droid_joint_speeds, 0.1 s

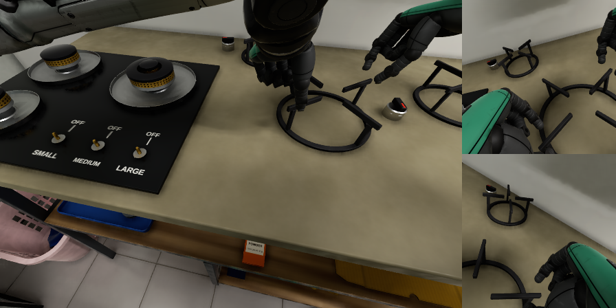R joints 109 75 -71 104 91 -66 35, 602 -286 89, -1 34 -94, 100 3 0, 17, tips 15 24 124, 15 69 126, 6 43 75, -9 40 66, -22 39 59. L joints 117 17 -80 106 62 -83 97, 528 -120 85, 1 -34 -94, -100 -2 0, 16, tips 15 -25 124, 16 -68 126, 7 -44 75, -10 -40 66, -22 -39 60. Torso joints 90. Base. Camera 240 -2 284, 63 -2 -77, -2 -100 1

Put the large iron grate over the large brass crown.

[-0.16, 0.06, -0.05, 0.07, -0.07, 0.20, 0.00, 0.90, 0.000, 0.000, 0.000, 0.000, 0.000, 0.000, 0.000, 0.000, 0.000, 0.000, 0.000, 0.000, 0.000, 0.000, 0.000, -0.19, 0.10, -0.07, 0.09, -0.17, 0.20, -0.02, 0.91, 0.000, 0.000, 0.000, 0.000, 0.000, 0.000, 0.000, 0.000, 0.000, 0.000, 0.000, 0.000, 0.000, 0.000, 0.000, 0.000, 0.000, 0.000, 0.00]
